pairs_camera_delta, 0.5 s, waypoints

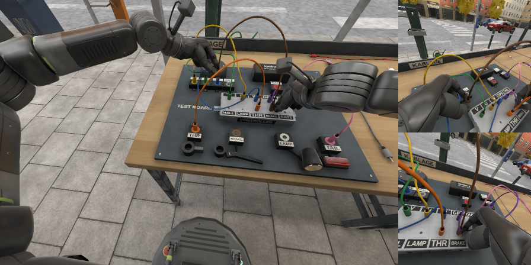R 242 -74 486, -22 43 87, 50 -72 48, 0, tips 11 49 120, 17 53 124, 7 44 63, -10 41 57, -22 41 51. L 54 -198 490, 65 60 47, -33 78 -53, 1, tips 15 -36 125, 16 -59 127, 7 -44 65, -10 -42 59, -21 -41 53. Base. Camera 419, -2 -57 -82

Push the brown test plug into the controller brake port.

R: position x=+1 y=-1 z=-1 rotation rx=-0.2 ry=-0.4 rz=-0.3 thumb thumb_x=+5 thumb_y=-3 thumb_z=+0 index index_x=+1 index_y=-5 index_z=-3 middle middle_x=-1 middle_y=-1 middle_z=+7 ring ring_x=+0 ring_y=-1 ring_z=+4 little little_x=+0 little_y=-1 little_z=+3 | L: position x=-1 y=+0 z=+1 rotation rx=-0.1 ry=-0.2 rz=-0.3 grip=-1 thumb thumb_x=+1 thumb_y=-8 thumb_z=-2 index index_x=+1 index_y=+9 index_z=-3 middle middle_x=+0 middle_y=+0 middle_z=+0 ring ring_x=+0 ring_y=+0 ring_z=+0 little little_x=+0 little_y=+0 little_z=+0 | base forward=+0 left=+0 turn_left=+0.1
